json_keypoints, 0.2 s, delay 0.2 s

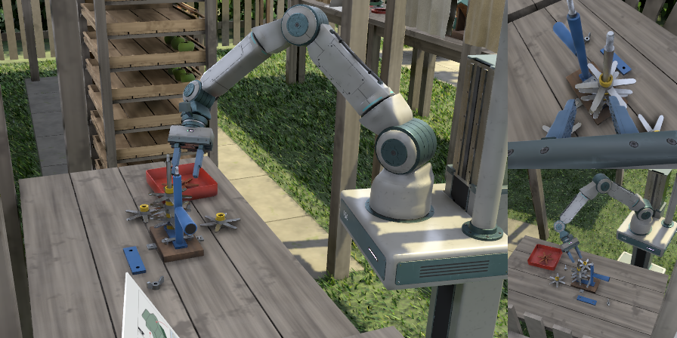R 563 -206 161, 25 66 -71, 94 -35 0, 46. Camera 668 1321 791, -17 -91 -38, -98 18 1
{"arm": {"points": [533.0, -285.1, 246.5, 531.8, -194.6, 161.1, 593.3, -217.5, 161.2]}}

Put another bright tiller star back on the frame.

{"arm": {"points": [461.2, -304.7, 190.8, 459.7, -214.2, 105.5, 521.2, -237.1, 105.4]}}
